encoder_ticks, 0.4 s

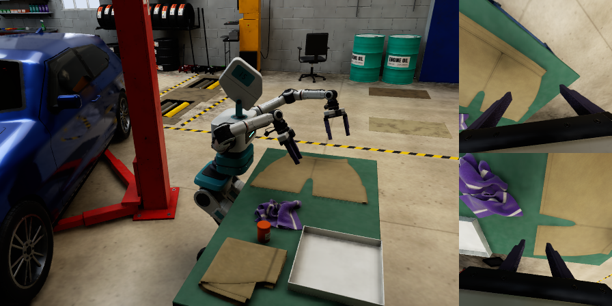R joints 147 52 -119 115 -78 77 -123, 480 -238 210, 50 0 -87, 0 100 0, 55. L joints 118 36 -109 60 120 -76 -22, 643 238 175, 31 -29 -91, 69 72 0, 128. Torso joints 192. Base. Camera 763 -1889 1022, -34 84 -42, 93 36 -3
3724,2640,692,3358,1163,2923,653,55,3393,2458,804,2735,3411,1182,1798,128,192,0,0,2048

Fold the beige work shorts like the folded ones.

3716,2638,691,3348,1164,2917,675,55,3390,2459,805,2737,3409,1185,1798,124,192,0,0,2048
